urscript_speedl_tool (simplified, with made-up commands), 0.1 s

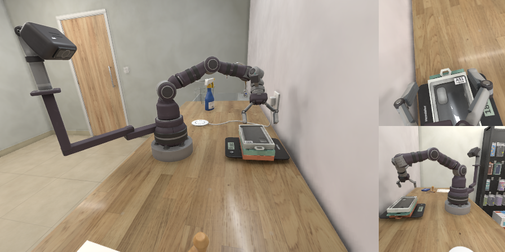R 221 205 538, -10 77 -63, -99 1 17, 85. Camera 1260, -2 35 94, 100 7 0

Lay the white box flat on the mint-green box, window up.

speedl(in_tool([-0.003, 0.005, -0.024, 0.04, 0.01, -0.04]), a=5)
rq_move(20)
